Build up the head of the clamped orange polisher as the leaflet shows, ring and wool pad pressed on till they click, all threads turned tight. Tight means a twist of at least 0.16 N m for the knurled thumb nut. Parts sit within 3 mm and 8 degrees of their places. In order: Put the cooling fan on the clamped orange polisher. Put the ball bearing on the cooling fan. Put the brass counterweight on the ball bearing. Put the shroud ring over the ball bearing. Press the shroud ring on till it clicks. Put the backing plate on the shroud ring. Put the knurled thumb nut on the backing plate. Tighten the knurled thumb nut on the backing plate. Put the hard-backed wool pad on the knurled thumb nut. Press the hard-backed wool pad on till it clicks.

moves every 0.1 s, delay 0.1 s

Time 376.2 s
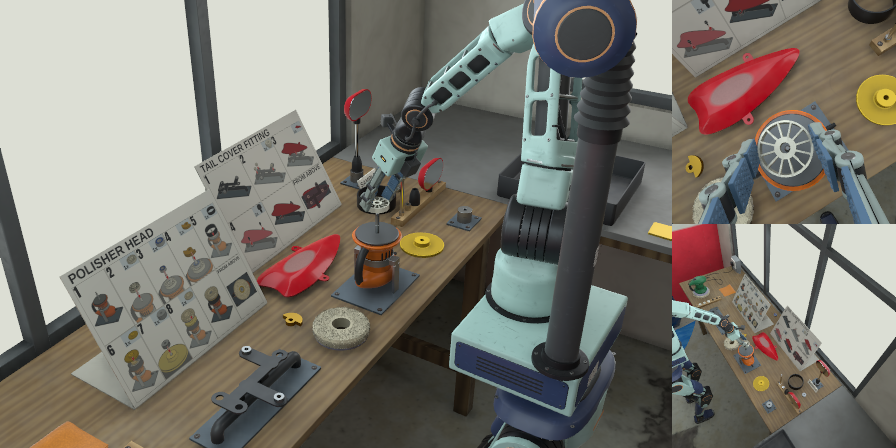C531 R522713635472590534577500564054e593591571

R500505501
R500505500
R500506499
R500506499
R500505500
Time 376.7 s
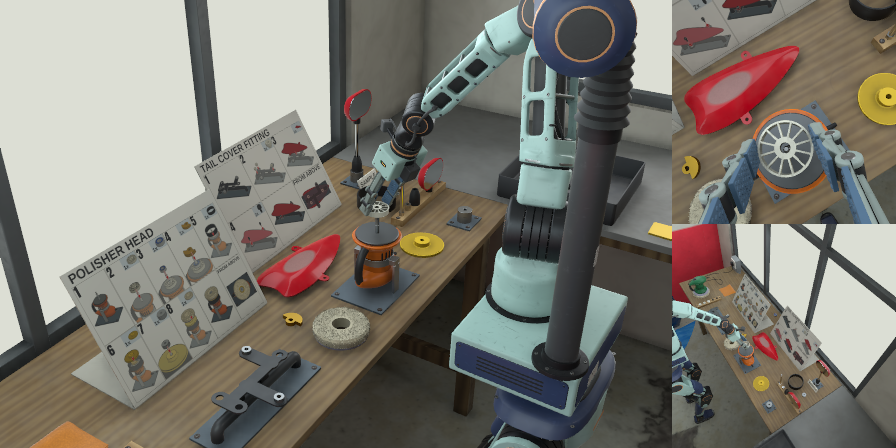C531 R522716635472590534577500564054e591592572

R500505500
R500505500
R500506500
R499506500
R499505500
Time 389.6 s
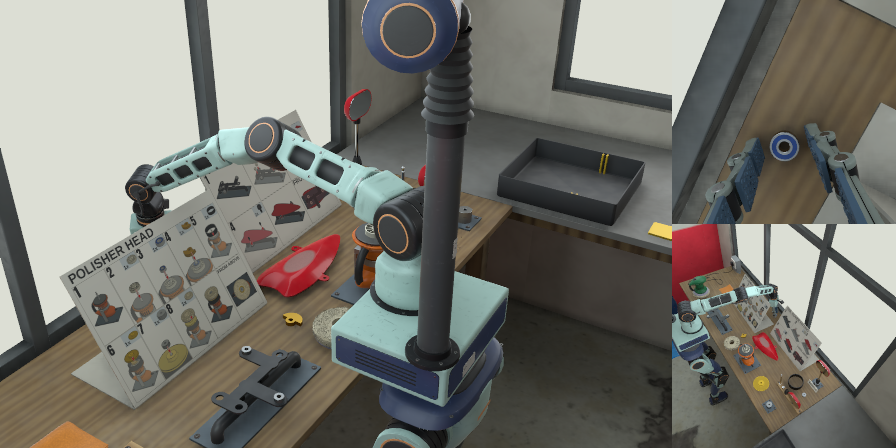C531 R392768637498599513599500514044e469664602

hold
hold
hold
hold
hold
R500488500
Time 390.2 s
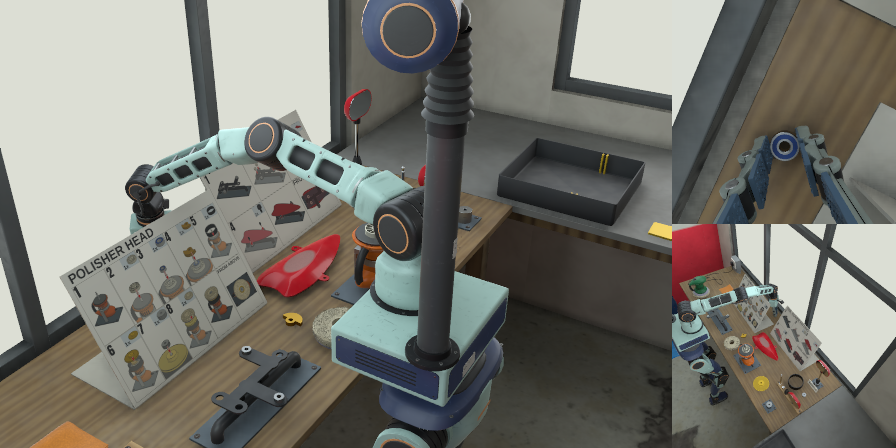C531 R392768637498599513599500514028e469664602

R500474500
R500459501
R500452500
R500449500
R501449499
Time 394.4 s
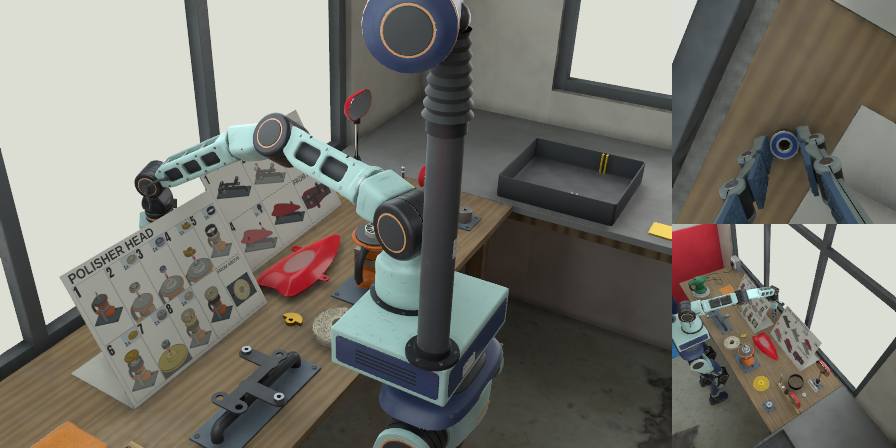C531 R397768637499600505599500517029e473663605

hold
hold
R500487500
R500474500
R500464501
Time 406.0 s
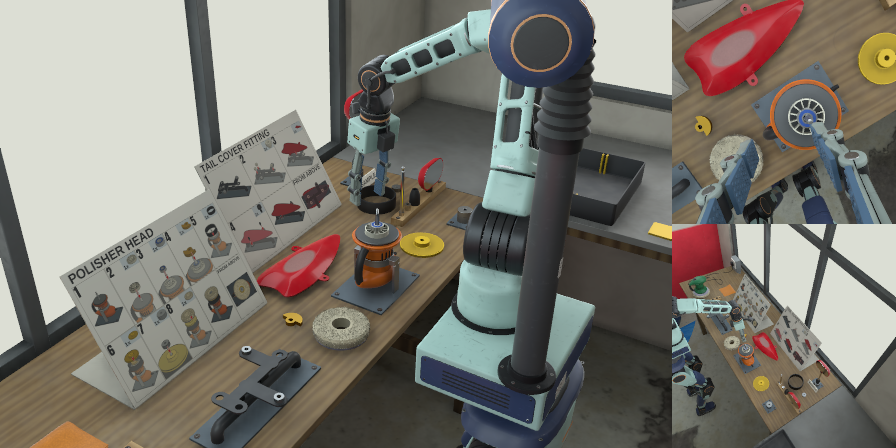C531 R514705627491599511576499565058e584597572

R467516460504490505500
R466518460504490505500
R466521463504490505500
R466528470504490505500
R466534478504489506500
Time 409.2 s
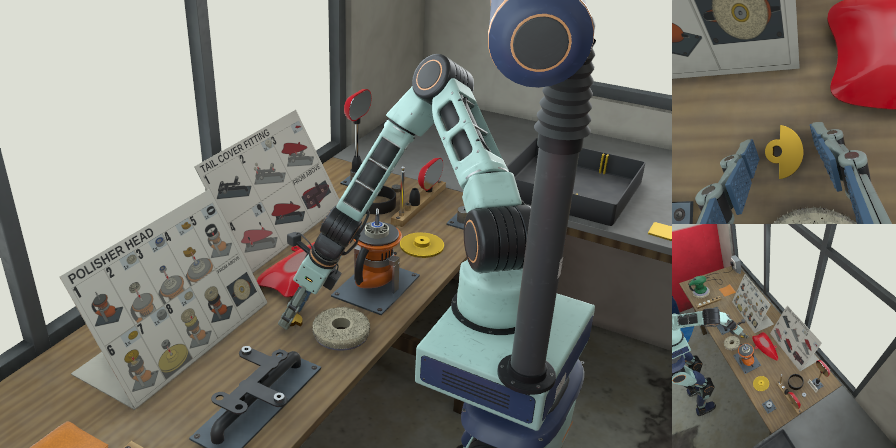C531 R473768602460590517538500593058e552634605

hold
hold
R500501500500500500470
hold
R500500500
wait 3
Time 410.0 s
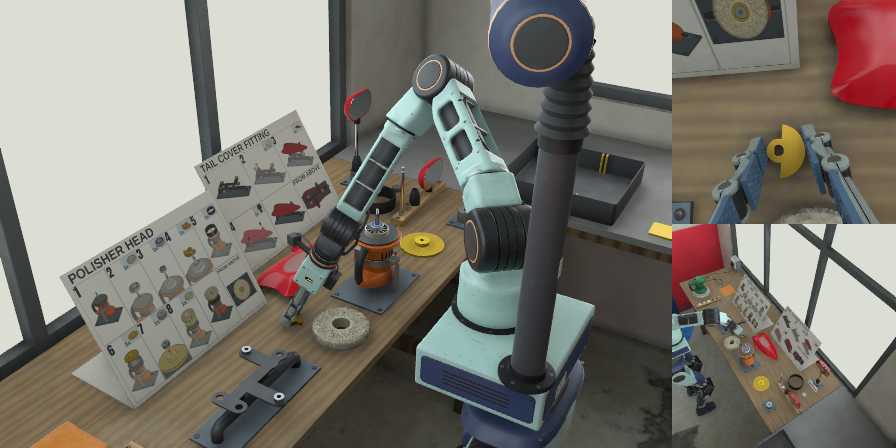C531 R473768602460590517538500593038e552634605

hold
hold
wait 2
R500487500500501500500
R500474500500502500500
R501461500500506500500
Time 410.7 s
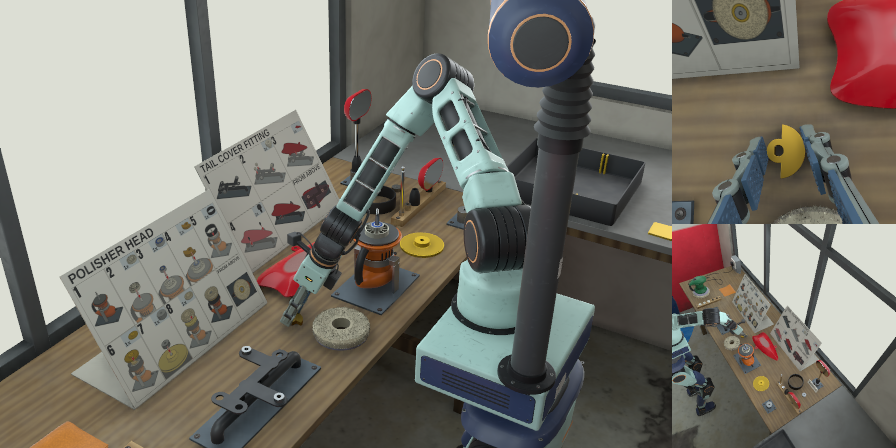C531 R473764602460590517539500592038e552629602

R500454500500511500500
R500454501500515500500
R501457501500517500500
R504461503500518500500e499467466
R508463505500519500500e503471468
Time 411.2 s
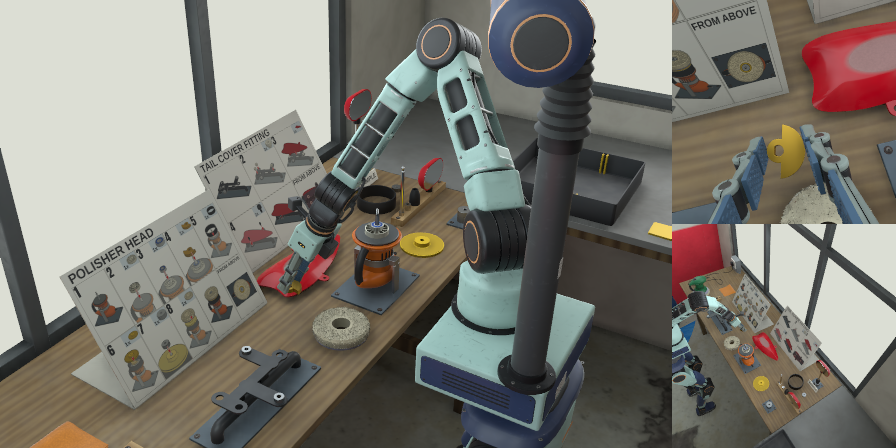C531 R474743603464590525557500582038e551610587

R514467509500518499500e507476471
R518471511500518499500
R524475514500518500500
R529477517500518500500
R531480518500518500500
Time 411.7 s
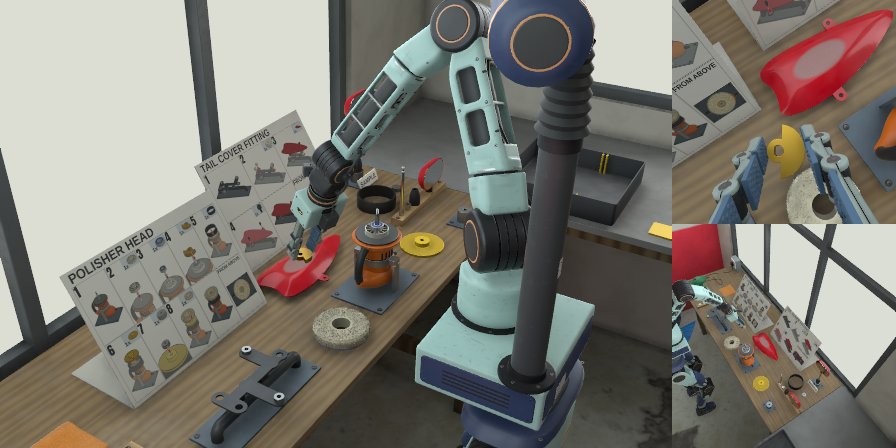C531 R483725608476590536583500555038e558595569

R532480519500518500500
R532480518500518500500
R533480519500518499500
R533480519501518499500
R532480519501518499500
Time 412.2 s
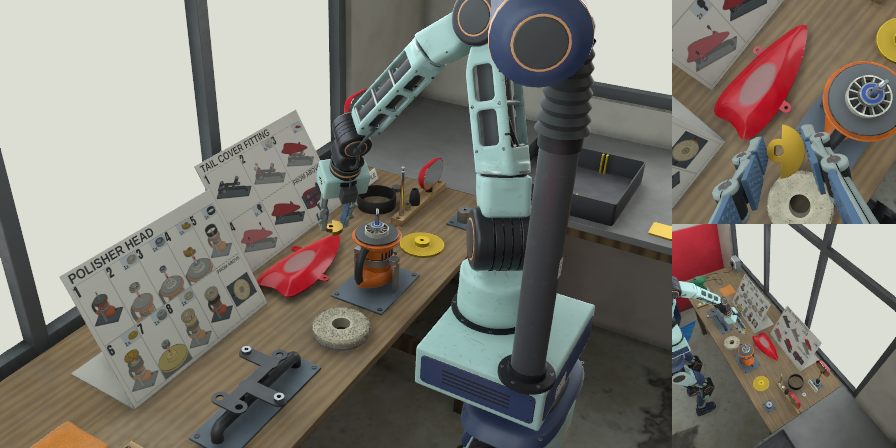C531 R501714619489590542597500525038e564589558

R532480518500518500500
R533480518500518500500e509496489
R532482518500518499500
R530485519500518499500
R522500518501517500500
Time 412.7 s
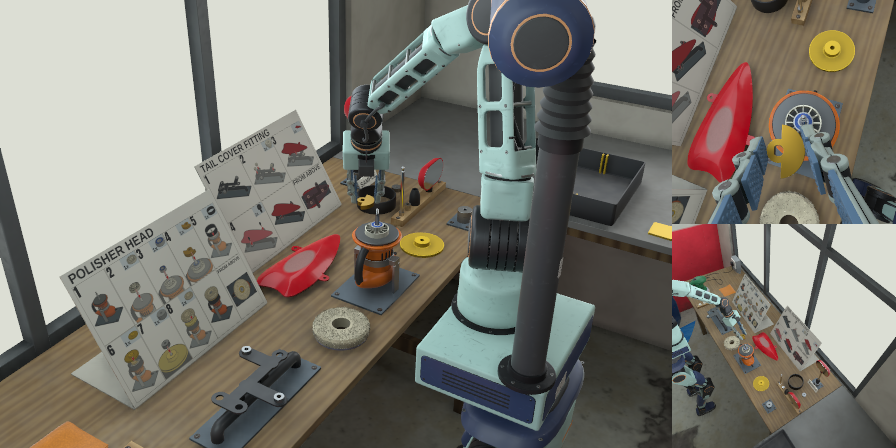C531 R516705628502590543600500494038e568587553

R514516515501515500500
R506523510501510499500
R502520505500505499500
R500511501500502500500
hold
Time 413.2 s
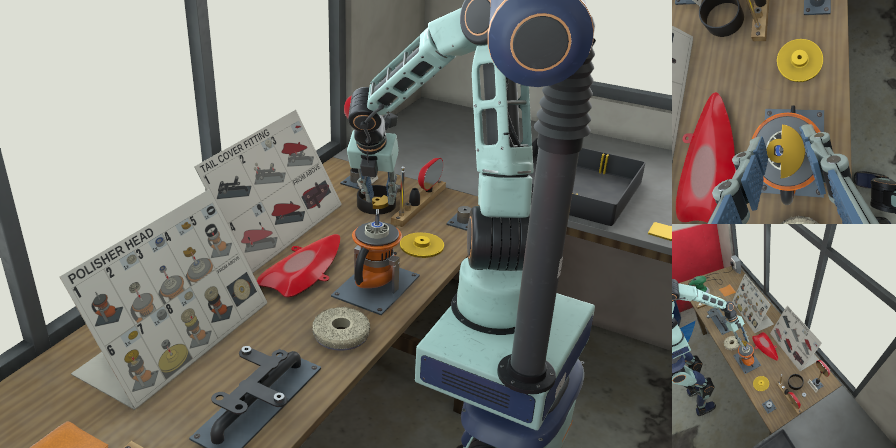C531 R523712635513590542596499471038e566591564

R500500499
hold
R500500500
hold
R500501500
R500503501
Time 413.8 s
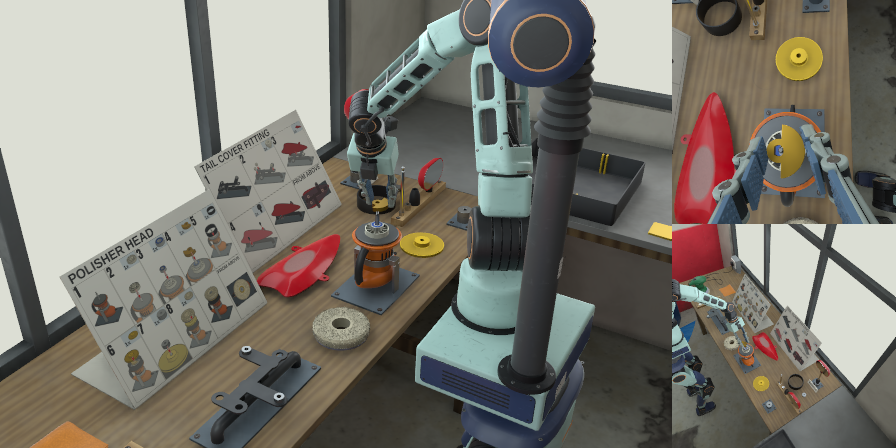C531 R523712635513590542596500471038e566591564

R500505501
R500505501
R500505500
R500505500
R500505500
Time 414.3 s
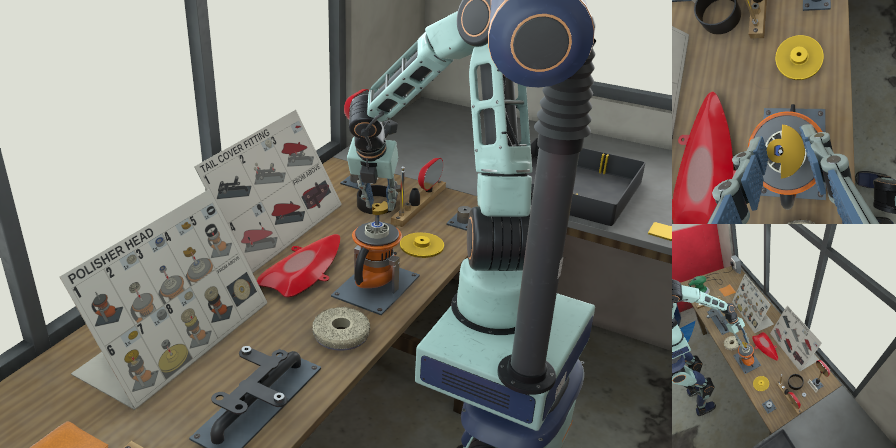C531 R523715635513590542596500471038e566592566

R500505499
R500505499
R500505500
R500505501
R500505500
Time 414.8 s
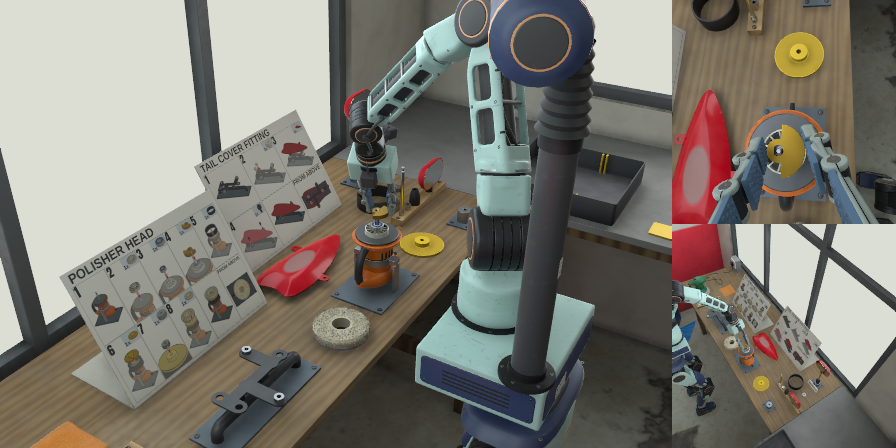C531 R523718635513590542596500472038e565593568

R500505500
R500506500
R500505500
R500505501
R500505501
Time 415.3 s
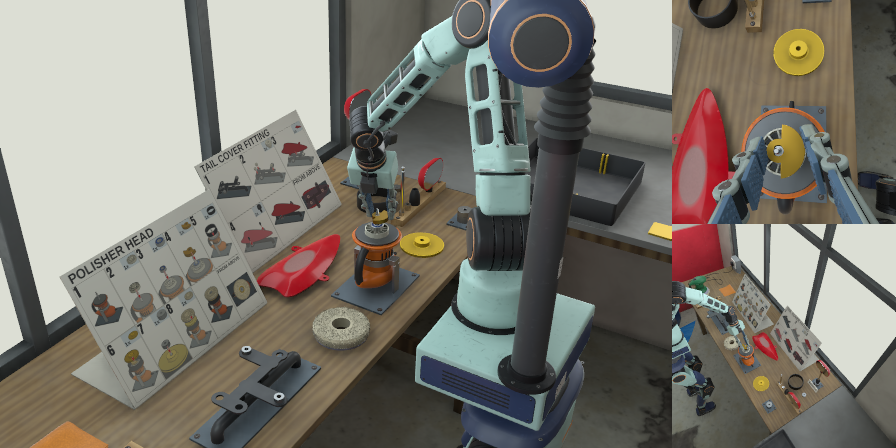C531 R523721635513590542596500471038e564594570

R500505501
R500505500
R500505500
R500505501
R500505501
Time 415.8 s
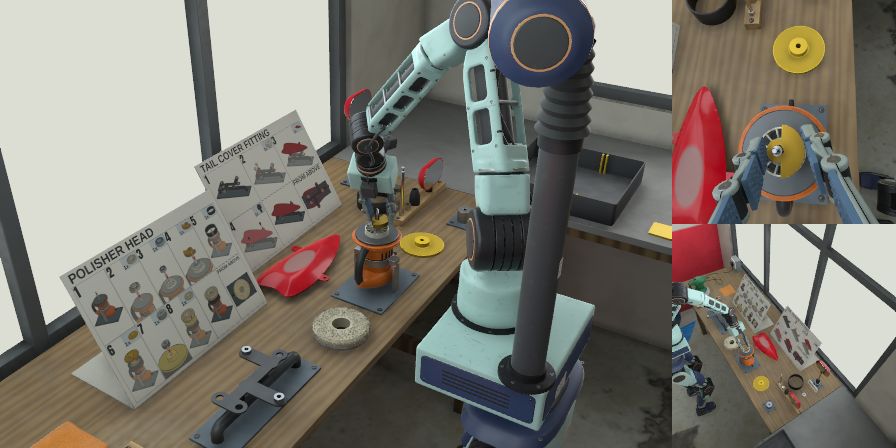C531 R523723635513590542596500472038e563596571

R500504501
hold
hold
R500500500
hold
hold
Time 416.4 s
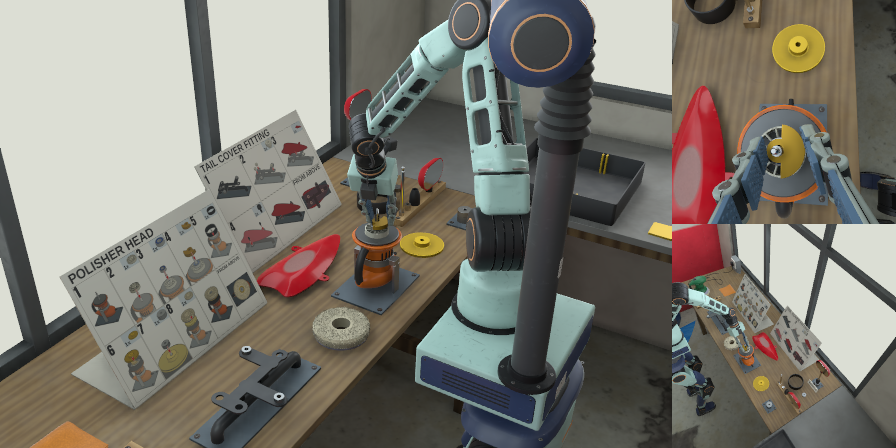C531 R523724635513590542596500471038e563596572

hold
R500500501500500500517
hold
hold
hold
hold
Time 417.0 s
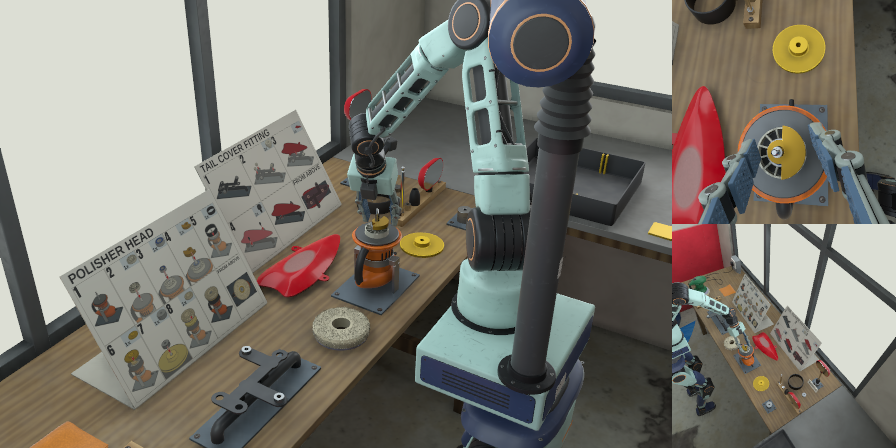C531 R523724635513590542596500471055e563596572

hold
hold
hold
R500500499
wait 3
R500488500
R499475500500498500540
R499471501501492500540
R499475503501486500540
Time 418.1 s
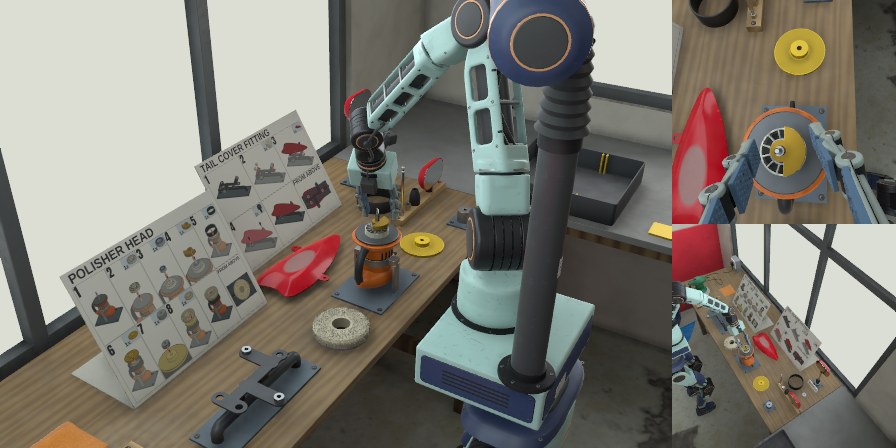C531 R523719635512590542596500473057e564594568

R499484504501483500540
R498493503501481500540
R498497503501481501530
R498498503501481501500
R498497504501481500500
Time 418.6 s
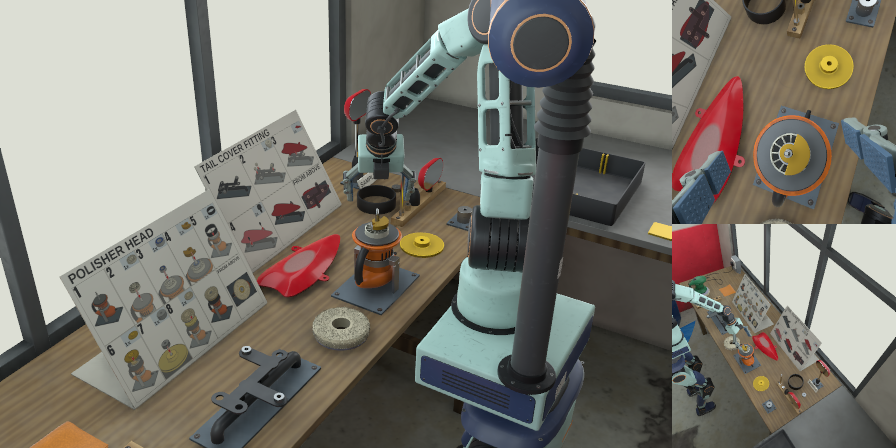C531 R522711637498589546600501504122e570589559

R498497504501482500500
R498498503501482501500e521502503
R498498502501481501500
R499498503500481500500
R498498503501481500500
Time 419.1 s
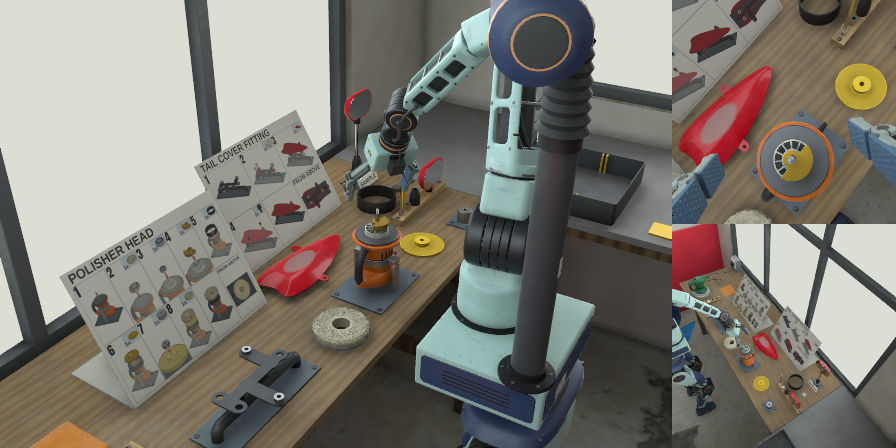C531 R521710638481588544592501538124e579590559

R498499503501481501500
R498498503501482501500
R499498504501482501500
R498498503501483500500
R499498503501487500500
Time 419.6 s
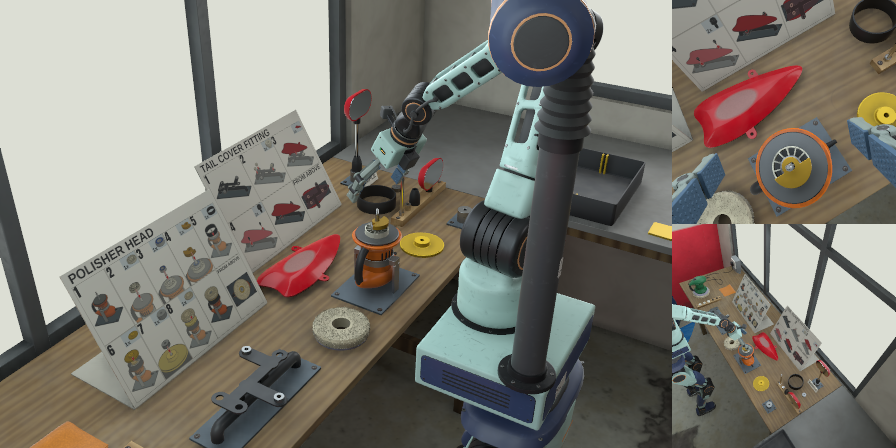C531 R520708640465587535571500570124e602600568

R498499502500491501500
R499500500500495501500
R500500500
hold
hold
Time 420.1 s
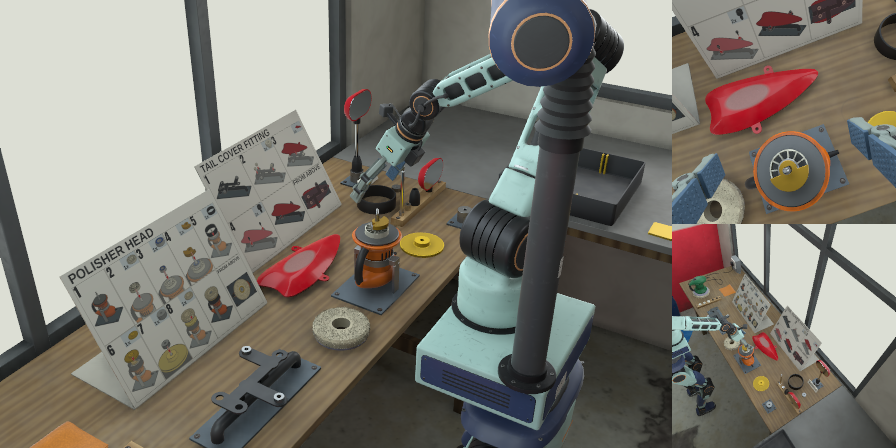C531 R520708641461586532562500578124e608605571

hold
B500499500
B500496500
B499493500
B499490500
B499487500
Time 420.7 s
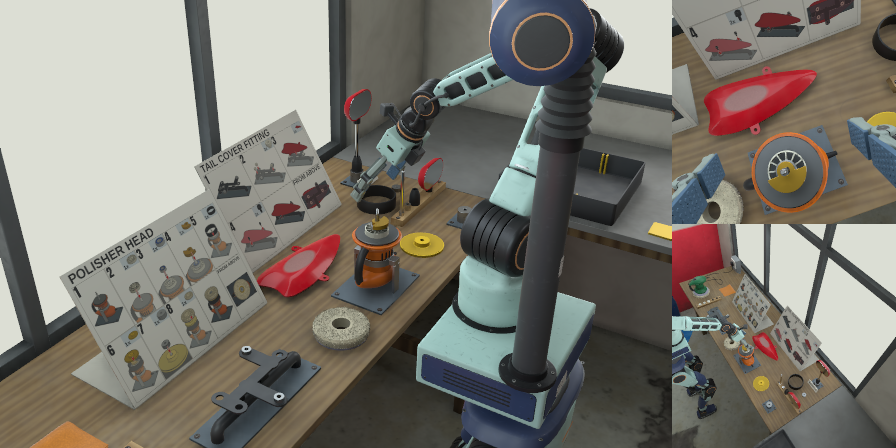C531 R521708642461586532563500578124e608605572

B499484500
B499482500
B499480500
B499477500
B498474500
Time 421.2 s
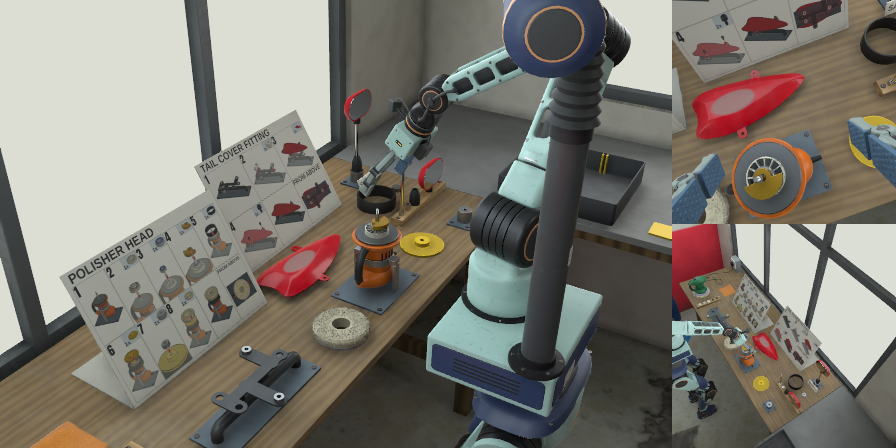C531 R526708650461586532563500578124e615605581

B498472500
B498470500
B498469500
B498466500
B498465500
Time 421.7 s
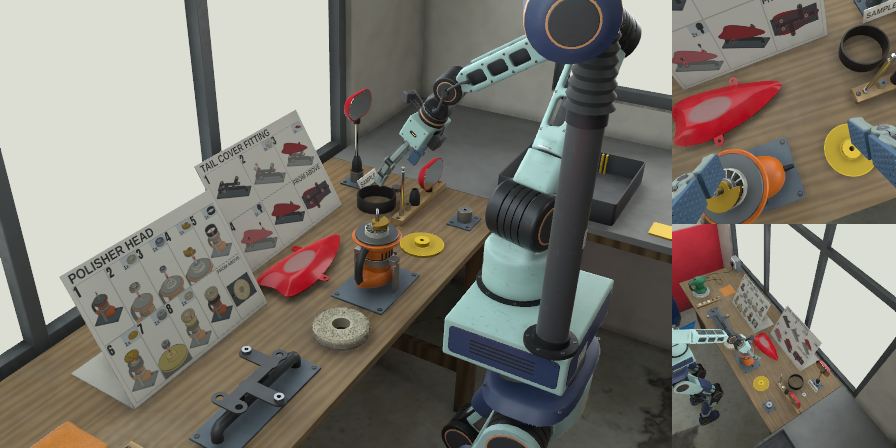C531 R535708662461586532563500578124e623605591

B498463500
B498463500
B497461500
B497461500
B498461500
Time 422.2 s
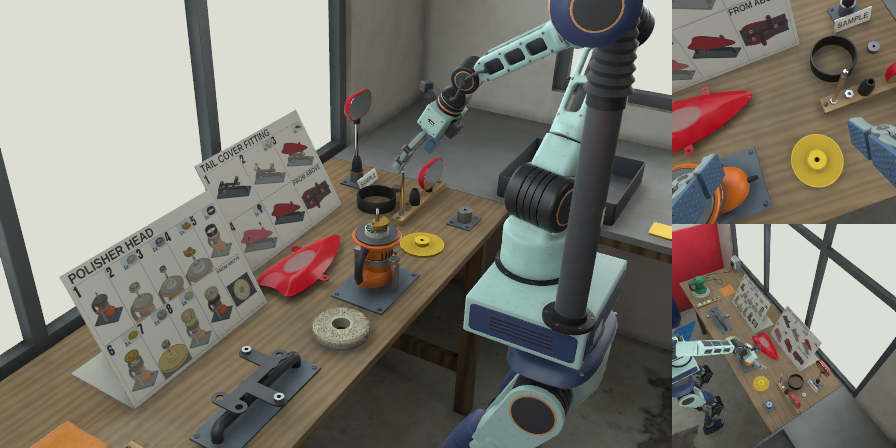C531 R547708678461586532563500578124e634605608

B498461500
B497460500
B497460500
B498461500
B498461500
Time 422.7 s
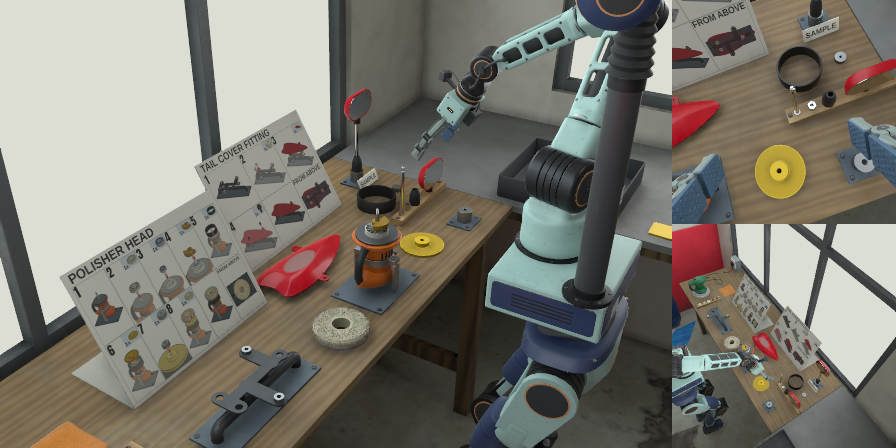C531 R559708695461586532563500578124e647605625

B498462500
B497462501
B497463501
B498465500
B498467499
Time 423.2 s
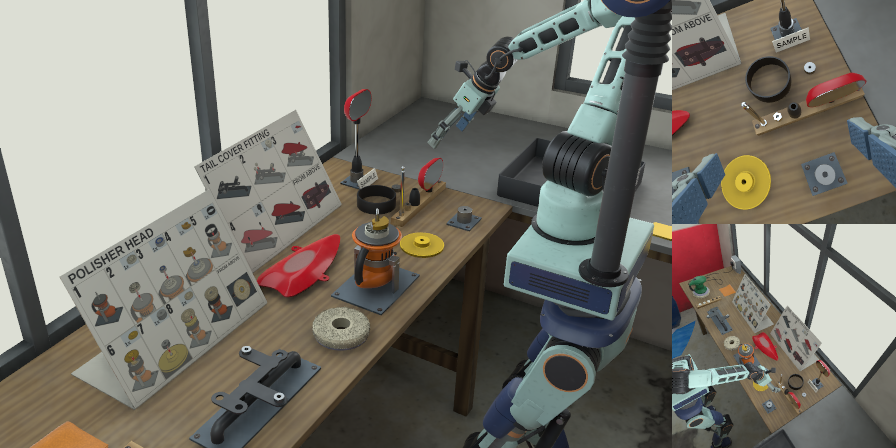C531 R571708712461586532562500578124e659605642

B498469500
B498471500
B498473500
B499475500
B499477500
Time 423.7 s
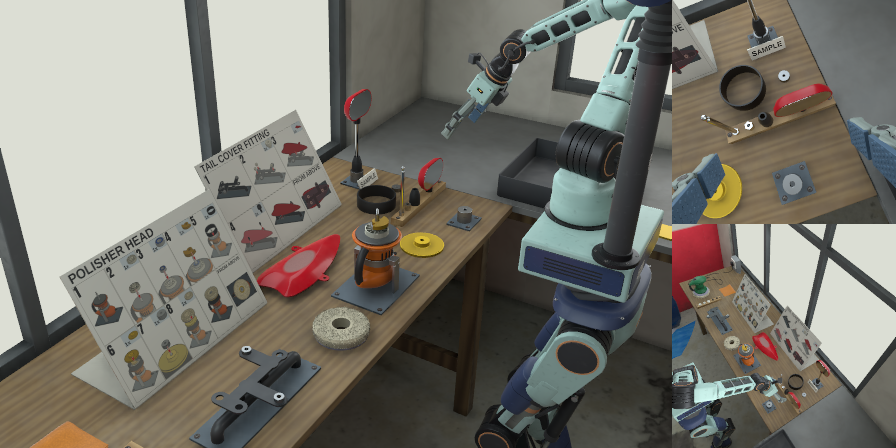C531 R581708726461586532563500578124e669605656

B499480500
B499482500
B499485500
B499487500
B499490500
